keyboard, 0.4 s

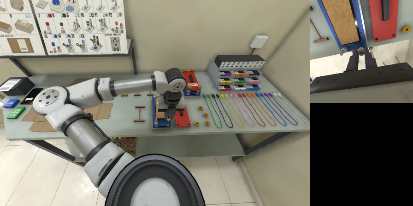R 67 474 310, 0 100 0, 100 0 3, 17. Base. Head 0 50. Camera 577, 0 77 64, 100 0 0

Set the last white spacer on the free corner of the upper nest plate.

> f15 x8
